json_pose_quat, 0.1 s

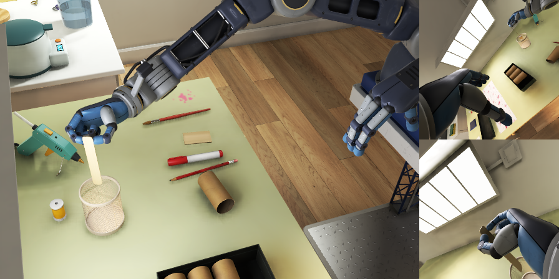R 997 -22 245, 34 93 -15, 94 -34 1, 7, tips 14 25 91, 15 51 92, 5 38 54, -8 35 49. L 610 248 390, 0 0 -100, -100 0 0, 81, tips 13 10 103, 18 -89 104, 3 -89 105, -11 -90 102. Camera 1015 660 828, -26 -71 -66, -95 33 2
{"right": {"position": [0.997, -0.022, 0.245], "rotation": [0.370, -0.622, -0.436, -0.535], "gripper": 0.007, "thumb": [0.014, 0.025, 0.091], "index": [0.015, 0.051, 0.092], "middle": [0.005, 0.038, 0.054], "ring": [-0.008, 0.035, 0.049]}, "left": {"position": [0.610, 0.248, 0.390], "rotation": [0.001, 0.707, -0.707, -0.001], "gripper": 0.081, "thumb": [0.013, 0.010, 0.103], "index": [0.018, -0.089, 0.104], "middle": [0.003, -0.089, 0.105], "ring": [-0.011, -0.090, 0.102]}}

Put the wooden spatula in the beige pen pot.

{"right": {"rotation": [0.370, -0.621, -0.435, -0.536], "gripper": 0.000, "thumb": [0.015, 0.030, 0.089], "index": [0.015, 0.046, 0.090]}}
